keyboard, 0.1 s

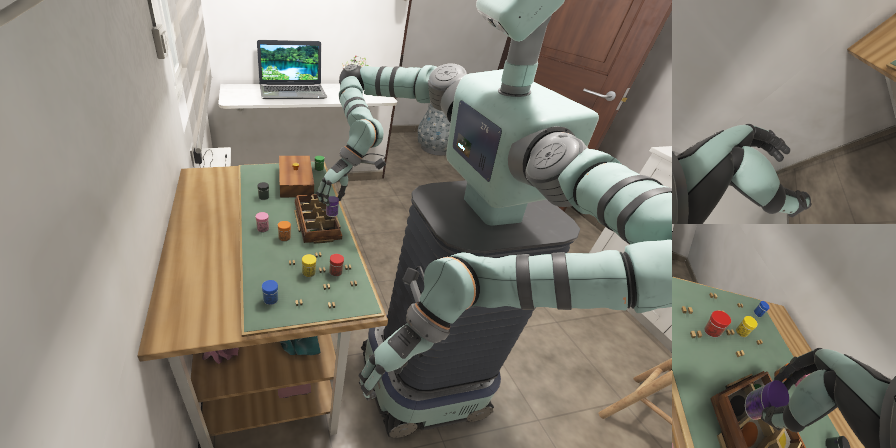R 24 570 869, -4 100 0, -84 -3 -55, 31, tips 13 17 105, 21 60 105, 6 61 105. L 110 549 322, 0 100 1, 79 0 61, 50, tips 12 -8 104, 20 -70 105, 5 -70 105. Base. Camera 695, 4 60 80, 100 -6 0

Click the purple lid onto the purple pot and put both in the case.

R> a6 f1 w21 e4 x15
